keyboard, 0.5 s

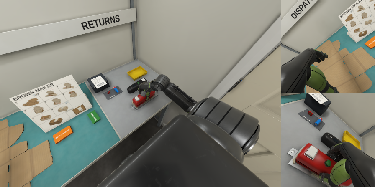R 24 544 414, -1 100 -1, -63 0 78, 42, tips 17 17 125, 23 74 125, 4 74 125, -12 74 121, -27 72 109. L -552 322 -93, 0 100 0, 62 0 -78, 96, tips 15 12 123, 21 -106 124, 4 -106 125, -13 -107 122, -28 -104 102. Base. Head -39 52. Camera 595, 0 78 62, 100 0 0

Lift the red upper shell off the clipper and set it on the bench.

R> r9 x15
